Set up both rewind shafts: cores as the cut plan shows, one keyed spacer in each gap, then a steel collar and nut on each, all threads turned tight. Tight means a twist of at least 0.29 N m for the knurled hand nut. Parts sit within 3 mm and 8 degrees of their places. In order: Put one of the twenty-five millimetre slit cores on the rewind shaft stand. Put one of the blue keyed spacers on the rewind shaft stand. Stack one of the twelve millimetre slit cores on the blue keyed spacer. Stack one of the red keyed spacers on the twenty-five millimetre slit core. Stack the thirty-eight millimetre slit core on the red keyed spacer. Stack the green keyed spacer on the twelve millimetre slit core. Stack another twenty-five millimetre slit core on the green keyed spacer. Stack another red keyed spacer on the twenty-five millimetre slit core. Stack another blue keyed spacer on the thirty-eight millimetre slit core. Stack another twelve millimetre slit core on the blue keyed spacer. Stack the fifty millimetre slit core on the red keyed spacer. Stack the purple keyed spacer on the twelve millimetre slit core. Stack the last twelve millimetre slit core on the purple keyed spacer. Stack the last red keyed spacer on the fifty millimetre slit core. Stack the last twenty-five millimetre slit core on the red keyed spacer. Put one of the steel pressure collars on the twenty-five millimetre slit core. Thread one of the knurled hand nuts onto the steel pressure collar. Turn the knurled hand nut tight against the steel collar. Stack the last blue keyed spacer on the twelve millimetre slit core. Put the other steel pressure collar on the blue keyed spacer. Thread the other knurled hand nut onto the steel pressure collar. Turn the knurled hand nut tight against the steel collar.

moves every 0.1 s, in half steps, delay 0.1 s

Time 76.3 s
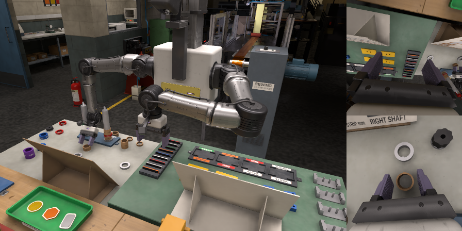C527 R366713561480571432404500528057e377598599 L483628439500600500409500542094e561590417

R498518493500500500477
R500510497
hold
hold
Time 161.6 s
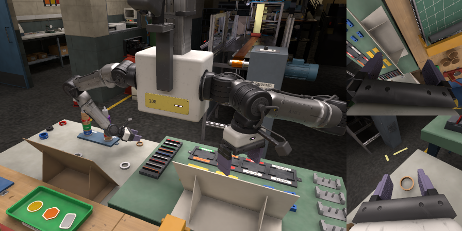C527 R448706578581544539543500410060e366616560 L545604374500600500412500452094e617581405

R500510503
hold
hold
R504512501
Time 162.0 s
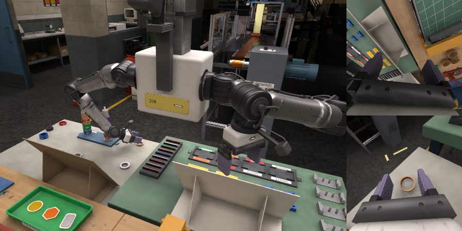C527 R449709579581544539543500410060e368620560 L545604374500600500412500452094e617581405

R506524502
R508530503
R508528503
R506526502
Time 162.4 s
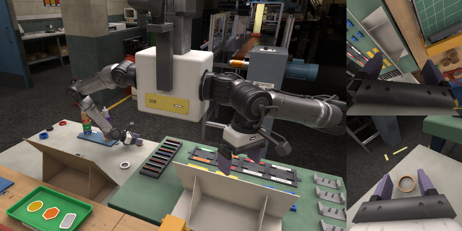C527 R450714579581544539543500410060e370623561 L545604374500600500412500452094e617581405

R506520502
R503512502
hold
hold
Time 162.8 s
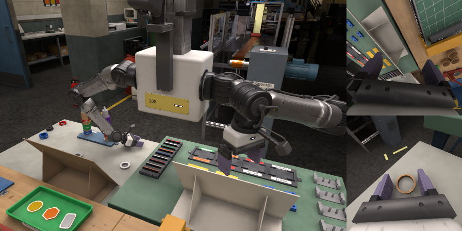C527 R451717580581544539543500410060e372627561 L545604374500600500412500452094e617581405

R500498500500500500475
hold
R500500500
hold
hold
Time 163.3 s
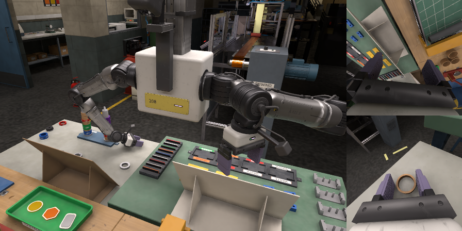C527 R451717580581544539543500410047e372626561 L545604374500600500412500452094e617581405

hold
R501494498
R501470498
R498440499
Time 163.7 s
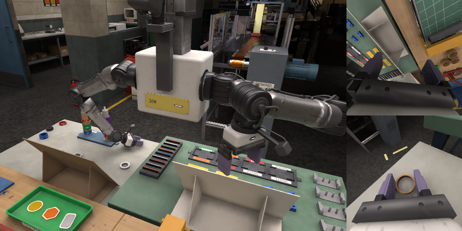C527 R451716579581544539543500410044e371626561 L545604374500600500412500452094e617581405

R496412502
R496396502
R496390502
R494388501
